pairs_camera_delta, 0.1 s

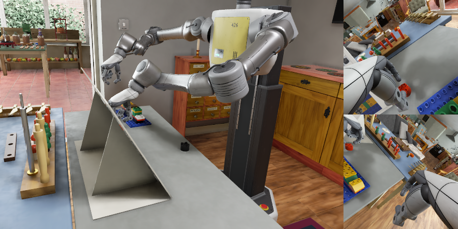R -307 -158 1306, -4 94 33, -72 20 -66, 15, tips 16 29 122, 18 72 123, 7 47 80, -11 44 71. L -210 30 1023, -6 93 37, 92 -9 39, 15, tips 16 -28 122, 18 -73 123, 7 -47 80, -11 -44 72. Base. Camera 414, 5 -94 -33

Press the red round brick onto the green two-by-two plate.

R: position x=+0 y=+0 z=+0 grip=-1 thumb thumb_x=+0 thumb_y=+1 thumb_z=+0 index index_x=+0 index_y=+0 index_z=+0 middle middle_x=+0 middle_y=+0 middle_z=+0 ring ring_x=+0 ring_y=+0 ring_z=+0 | L: position x=+0 y=+11 z=+1 grip=-1 thumb thumb_x=+0 thumb_y=-1 thumb_z=+0 index index_x=+0 index_y=+1 index_z=+0 middle middle_x=-1 middle_y=+0 middle_z=+0 ring ring_x=+0 ring_y=+0 ring_z=+0 | base forward=+0 left=+0 turn_left=+0.0
